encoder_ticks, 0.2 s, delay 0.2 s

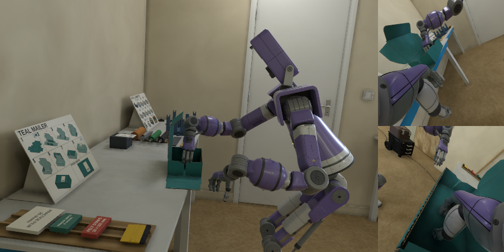R joints 76 18 -41 71 71 -84 -62, 549 -52 799, 1 -5 -100, -5 100 -5, 40, tips 15 19 124, 21 74 125, 5 75 125, -13 75 122. L joints 12 34 23 112 81 -81 -62, 364 293 781, 10 -17 -98, -52 83 -19, 61, tips 15 -10 124, 21 -86 126, 4 -86 125, -13 -87 122. Torso joints 395. Base. Camera 348 1611 1314, 13 -97 -19, -99 -14 6
2914,2254,1584,2855,2853,1092,1341,40,15,19,124,21,74,125,5,75,125,-13,75,122,2182,2430,2307,3321,2968,1131,1343,61,15,-10,124,21,-86,126,4,-86,125,-13,-87,122,395,0,0,2048

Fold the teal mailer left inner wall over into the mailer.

2911,2251,1573,2844,2836,1099,1339,45,15,19,125,21,84,127,4,75,125,-13,75,122,2269,2381,2302,2964,3138,1106,980,65,15,-7,124,21,-87,126,4,-87,125,-13,-88,122,394,0,0,2048
